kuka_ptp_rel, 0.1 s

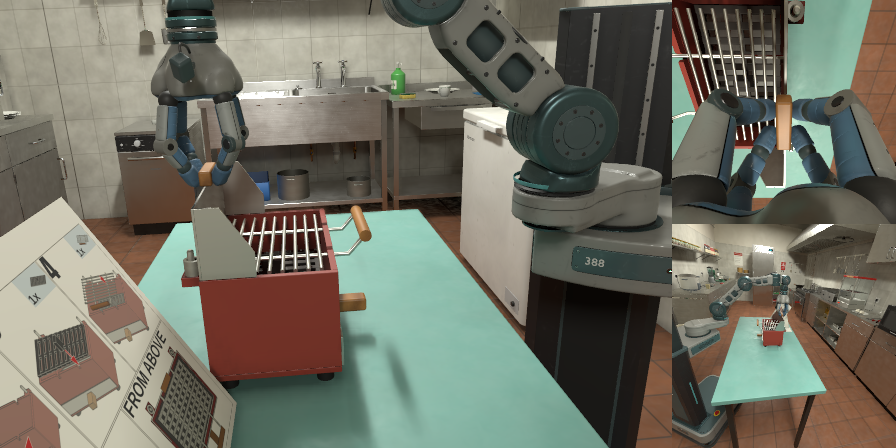R joints 29 33 39 50 -13 92 57, 440 -494 249, 0 -1 -100, -28 -96 1, 23, tips 0 -21 156, 21 0 157, 0 21 157, -21 0 157. Torso joints 571. Base. Camera 1006 -55 400, -86 -39 -31, -40 91 -4

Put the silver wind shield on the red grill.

PTP_REL {A1 -0.09, A2 0.13, A3 -0.02, A4 0.01, A5 -0.07, A6 0.00, A7 0.03}
GRIP(30.5)
SET_thumb({thumb_x 0.0, thumb_y -1.9, thumb_z 0.2})
SET_index({index_x 1.8, index_y 0.0, index_z 0.2})
SET_middle({middle_x 0.0, middle_y 2.8, middle_z 0.2})
SET_ring({ring_x -1.9, ring_y 0.0, ring_z 0.3})
